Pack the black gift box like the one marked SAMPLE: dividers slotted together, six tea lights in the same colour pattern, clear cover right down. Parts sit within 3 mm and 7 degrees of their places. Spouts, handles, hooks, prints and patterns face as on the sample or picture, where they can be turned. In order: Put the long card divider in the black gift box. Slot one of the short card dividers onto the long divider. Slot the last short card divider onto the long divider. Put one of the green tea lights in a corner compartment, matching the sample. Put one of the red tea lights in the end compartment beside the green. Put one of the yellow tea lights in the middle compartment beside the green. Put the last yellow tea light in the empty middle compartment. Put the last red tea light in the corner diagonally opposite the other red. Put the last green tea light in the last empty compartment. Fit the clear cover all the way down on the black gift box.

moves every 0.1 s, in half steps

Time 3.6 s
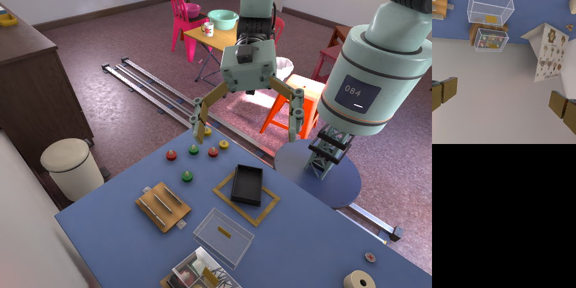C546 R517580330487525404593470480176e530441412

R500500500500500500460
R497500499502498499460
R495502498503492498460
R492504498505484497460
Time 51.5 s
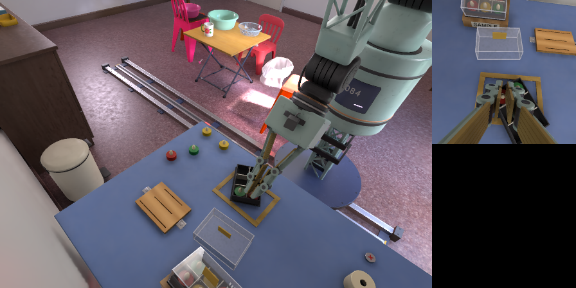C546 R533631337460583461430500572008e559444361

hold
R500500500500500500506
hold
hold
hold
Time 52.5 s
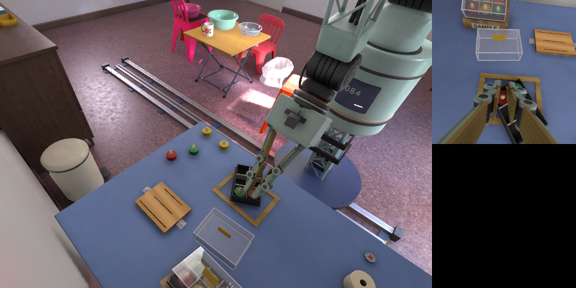C546 R533630337460583461430500572015e560441363

R490468524500502500507
R480472550500504500500
R469480572500504500500
R464488587500506500500
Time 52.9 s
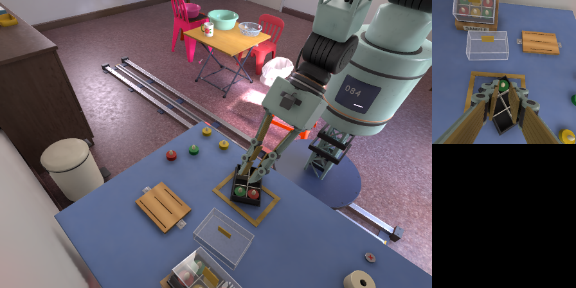C546 R529623347459583462432499573022e557435373

R463492594501508502500
R462498597501508502500
R461502595503508501500
R461504590503508501500
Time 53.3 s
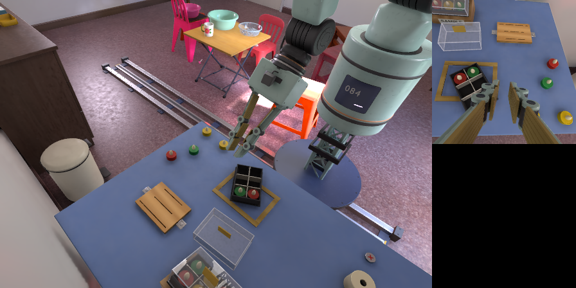C546 R521622368457583464436499576022e545435390

R467506585503506501500
R473510570503506501500
R480512550
R487514530501504502500
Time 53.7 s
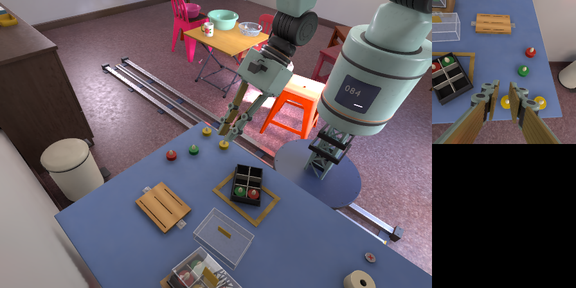C546 R515624383455583466438498578022e535437404

R492514518
R498510508
R499506503502502499500
hold
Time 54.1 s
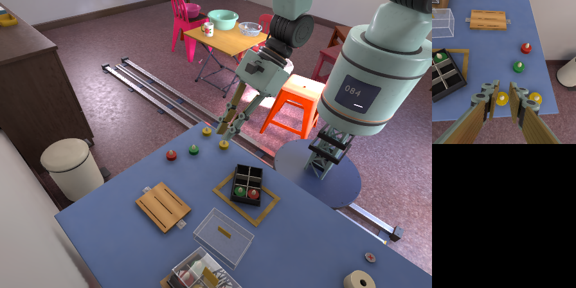C546 R514626386455583467439498579022e533440405

hold
hold
R498512501
R498522501499500498500
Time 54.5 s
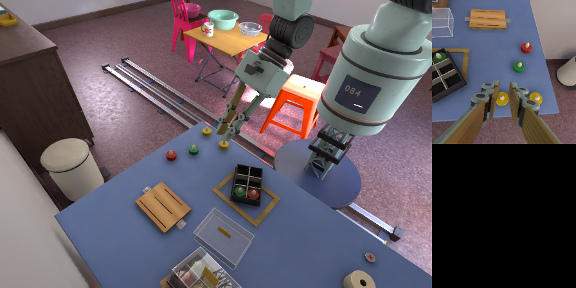C546 R514627386455583468439498580022e532441404

R498528501
R500524500499500498500
R499518498
R500512500
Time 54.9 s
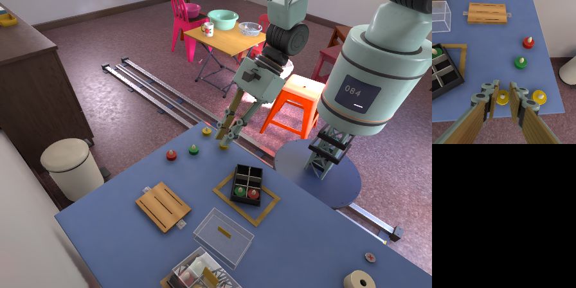C546 R514633385456584467439499580022e529446404

hold
hold
hold
R500500500500500500487
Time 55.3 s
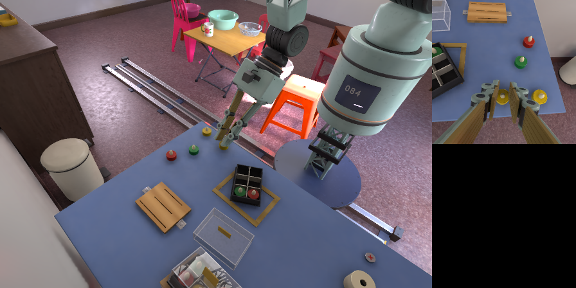C546 R514633386456583467439499580022e528447404

hold
hold
hold
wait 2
R500490500
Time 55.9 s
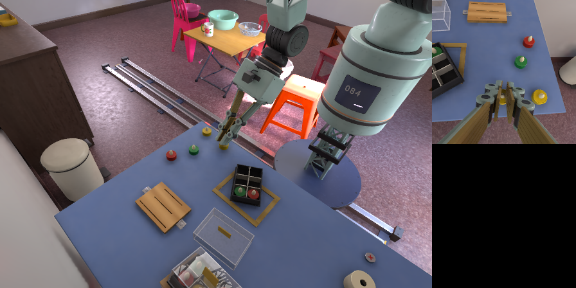C546 R514633386456583467439499580009e528447404

R501478497
R504462491
R508452477502498499500
R517452452
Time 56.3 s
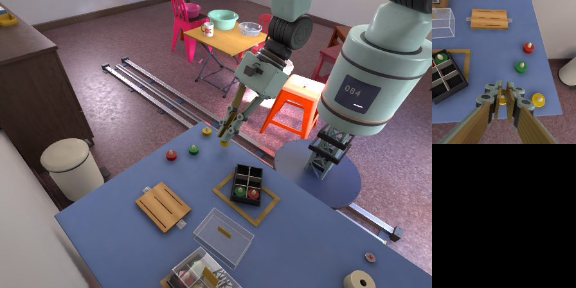C546 R515626383456584467439499579009e535438404

R524460427500496500500
R527474409
R529484408498496501500
R528494406
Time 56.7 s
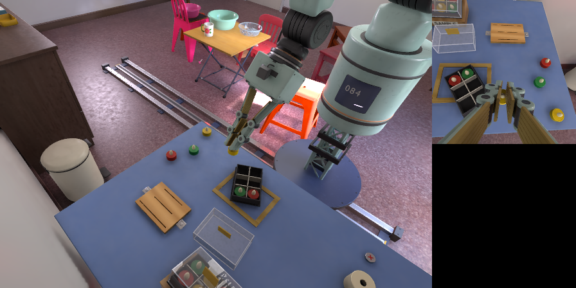C546 R520619365457584466437499578009e549431389

R526500415498496501500
R523502430498496501500
R516508450
R510510469
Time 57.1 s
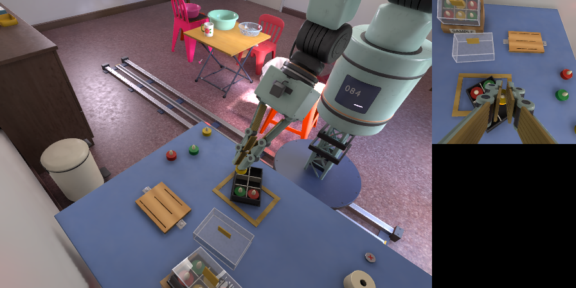C546 R525620350457583465436499577009e558432376

R506512483
R502510492
R501508497497498499500
hold
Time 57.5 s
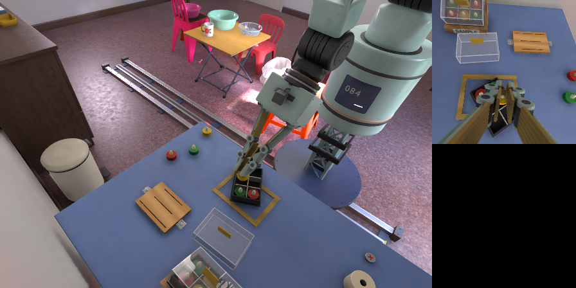C546 R526622347457583464436499576009e557434373

R500500500
hold
hold
R500508500
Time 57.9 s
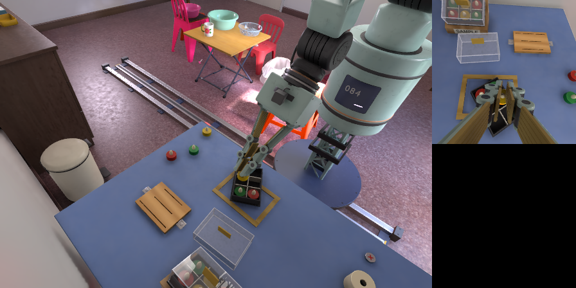C546 R526622347457583464435500576009e557434374

R500518500503500501500
R499528498
R501532497
R500530500
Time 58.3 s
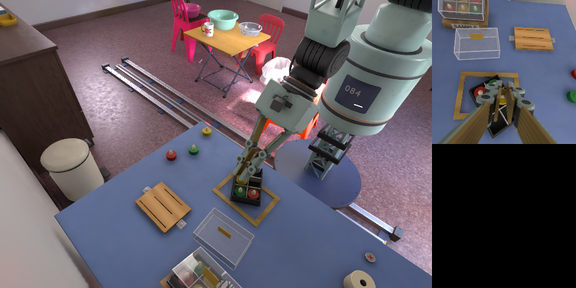C546 R526628347457583465435499576009e555440370

R500522500
R501514502
R502508499
hold
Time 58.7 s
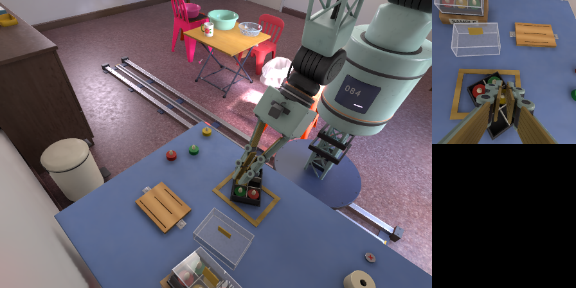C546 R526631347457583465435499576009e553444369

R500500500
hold
hold
R500500500500500500505
hold
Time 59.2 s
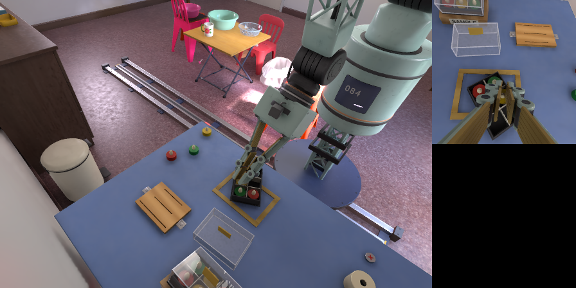C546 R526631347457583465435499576009e553444369

hold
hold
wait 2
R500490500
R499478503
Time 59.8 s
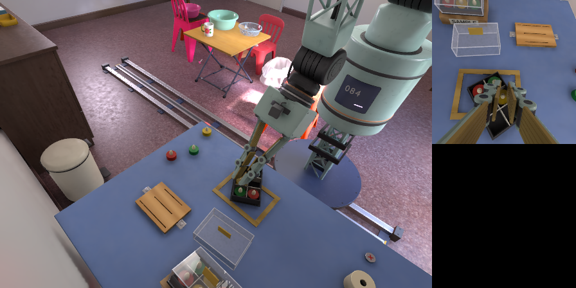C546 R526631347457583465435499576014e553443369

R494470515
R485468531500500500508
R469474556
R457480579
